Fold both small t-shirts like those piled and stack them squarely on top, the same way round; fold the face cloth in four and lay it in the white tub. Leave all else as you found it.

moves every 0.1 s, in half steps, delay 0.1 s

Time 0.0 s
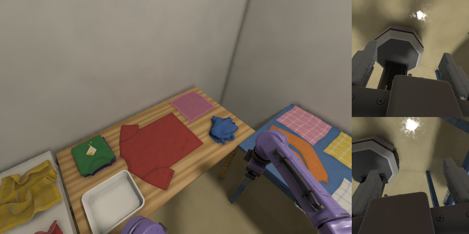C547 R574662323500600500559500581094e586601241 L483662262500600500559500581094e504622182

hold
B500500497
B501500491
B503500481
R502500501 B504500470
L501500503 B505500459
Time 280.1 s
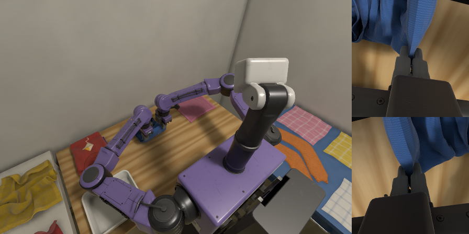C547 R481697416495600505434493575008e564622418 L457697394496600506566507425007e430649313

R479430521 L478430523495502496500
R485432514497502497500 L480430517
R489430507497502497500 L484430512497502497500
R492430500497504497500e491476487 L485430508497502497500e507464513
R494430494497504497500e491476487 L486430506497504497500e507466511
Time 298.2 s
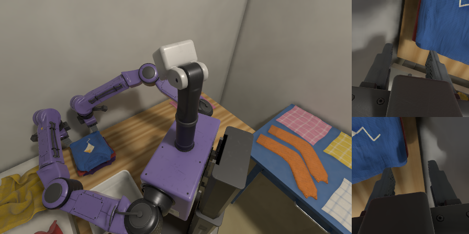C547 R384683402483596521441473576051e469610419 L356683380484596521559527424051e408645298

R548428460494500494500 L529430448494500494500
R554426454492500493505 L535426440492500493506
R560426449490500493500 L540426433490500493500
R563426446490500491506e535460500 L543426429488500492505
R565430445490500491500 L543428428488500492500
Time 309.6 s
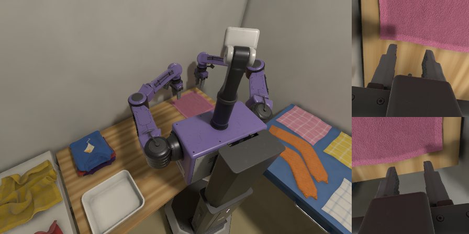C547 R544692508500600500440500580039e607624455 L501692477506600505560500420040e456640402

R478562531500498500500 L473564525493498508500
R478566531502498501500 L473566525493498508500
R479564527 L478564523495500509500e541534510
R485558521 L484556518
R490550514 L490550512
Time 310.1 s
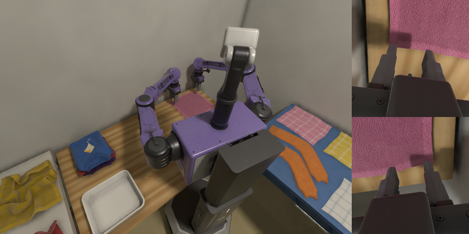C547 R540705514500600500440500580039e598631458 L497705482501600500560500420040e464646404

R493542508 L491542508
R496536505 L494536505
R497530503 L497530503
R499526502 L497526501
R499520502 L499520502
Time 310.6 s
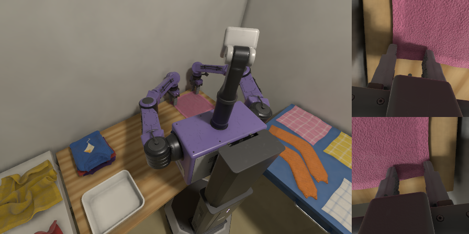C547 R539713516500600500440500580039e596635458 L496712483500600500560500420040e466649404

R500514500e502514501 L500516500
R501508498500500500497 L503508499
R503506497500500500490 L503506497500498500490
R504504495500500500495 L504504495500498500490
R504504495500500500497 L504504495
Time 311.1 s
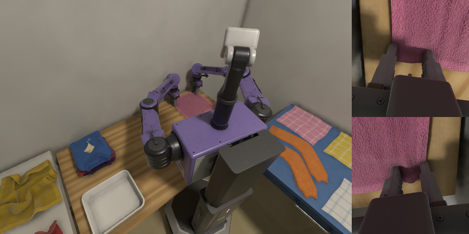C547 R539715515500600500440500580031e596637458 L496715483500600501561500421040e466650404

R506504495 L504504493
R506504495500500500490 L504504493
R506504495498500499496 L504504495
R504504495498500499497 L506504495498500499490
R504504495 L506504495498500499490
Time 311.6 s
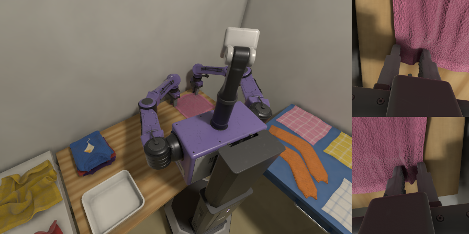C547 R540714514500600500440500580021e598636458 L497715481500600501561500421025e465650404

R504504493500500500490 L506504495500502500490
R506504494 L504504495
R506504494500500500497 L504504495500500500492
R506504495 L504504493498500499492
R506504495500500500497 L504504493
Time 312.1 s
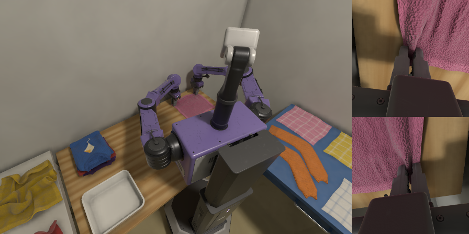C547 R541714513499600500440499580009e599635458 L497715480500600501561500420009e464650404

R506504495 L504504493
R506504495 L504504495499500502497
R506504495499500497500 L503504497499500502504
hold
R503504499499500497509 L501504498
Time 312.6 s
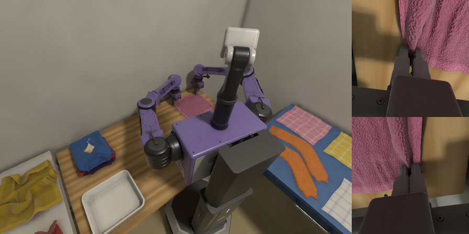C547 R541714512499600501440499580005e601635458 L498715480500600500560501420009e463650404

R502504501500500500490 L501504498500500500490
hold
hold
L498504499498500499500
hold
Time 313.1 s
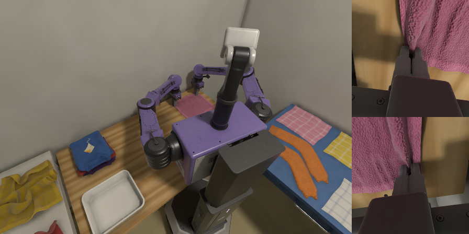C547 R541714512499600501440499580004e601635458 L498715479500600501561501420007e463650404

hold
hold
R503500499 L501498498
R503492499 L501492498
R505484497 L501484496
R506478494 L504476495e492494498
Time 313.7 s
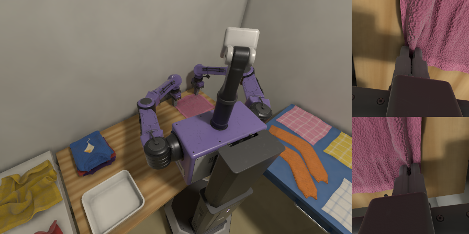C547 R541714512499600501440499580004e601635458 L498714479500600500560500420006e463649404

R507472492 L505472491
R507470492 L507470490
R507470490 L508470488502500501500
R510472486502500501500 L510472486
R514470483503500503500 L512472483503500503500
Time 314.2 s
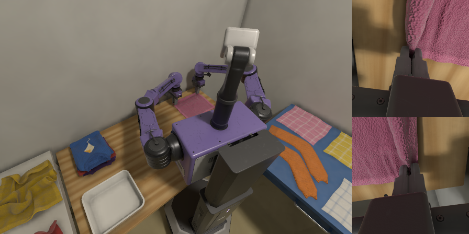C547 R543708510500600501440499580004e605631457 L500708478500600501561500420006e460647403

R515470479505500504500 L515470479505500506500
R517470478506500506500 L518470476506500506500
R518472474508500507500 L518472474508500507500
R521476473508500507500e557490484 L518476474508500507500e480484492
R521476471510500507500e560494481 L521478473510500507500e481486492
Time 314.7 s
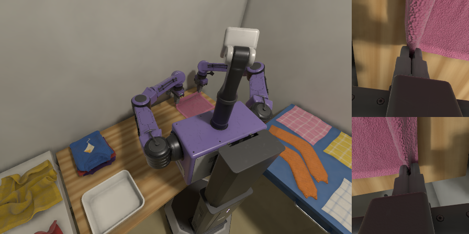C547 R546703507496600504440494580004e612627455 L503703474497600504561505421006e457643402

R524478470510500507500 L522478469512500510500e483486493
R524478470512500510500 L525480468512500510500e487480494
R526484468514500510500 L525482466514500510500
R527488466514500510500 L525488466514500510500
R527496466515500511500 L525494466514500510500
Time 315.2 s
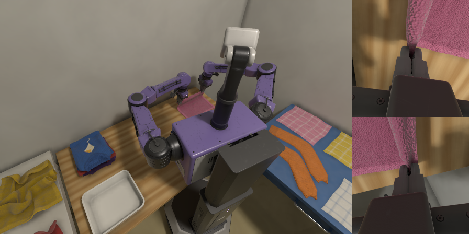C547 R551698500490599513441483579004e628626449 L508698467490599514560517422006e453638400

R525500466515500511500 L525500466513500512500
R525506468515500511500 L525506468515500513500e504490501
R525510468517500512500 L525510468515500513500
R525514468515500513500 L525512468515502513500
R524516470517500514500 L525514468515500511500
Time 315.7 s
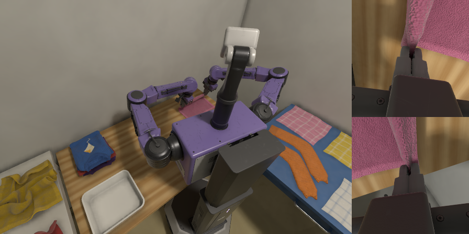C547 R556699493482595524442470576004e641630442 L513699460481595524558530424006e454635401

R521516471515500513500 L525516468515500513500
R521518471515500511500 L525520468515500511500
R521522471515500511500 L523522467515500513500
R521526473515500511500 L522524469515500511500e522502509
R518526474514500510500 L521526471514500510500e524506510
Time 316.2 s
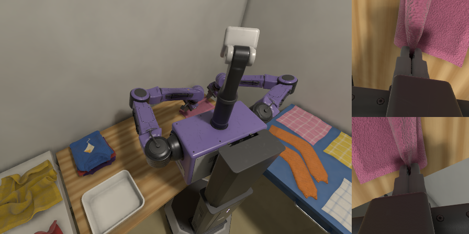C547 R561703487474590535446457572004e651636433 L518703454474590534555543428006e458632402

R517526478510500507500 L521528473510500507500e524508510
R515526479508500507500 L518528476508500507500
R514526481507500504500 L515526479
R512528483505500504500 L512526481505500504500
R511524485505500504500 L512524483
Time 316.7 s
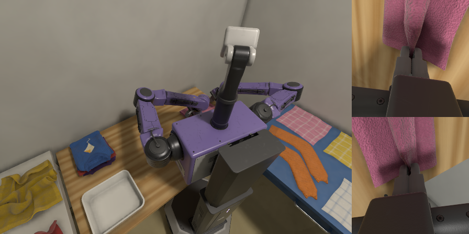C547 R564708483469586540448449569004e655640427 L521708449469586540552551432006e462633403

R510520488 L509522486503500503500
R507518490 L507518490
R506512494
hold
hold
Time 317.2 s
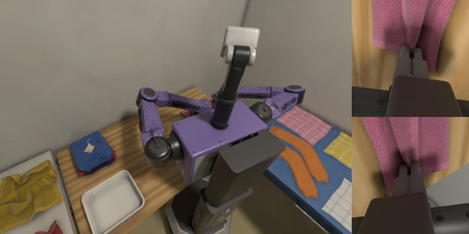C547 R566712480468585542449447568004e657642424 L523712446468585542551553433006e465634404

hold
R500500500497500497510 L500500500497500497510
R500498500495500496514 L501498498493500496512
R501498498490500493500 L501498498490500493500
R503498497488500490500 L501498496488502490500e483510495
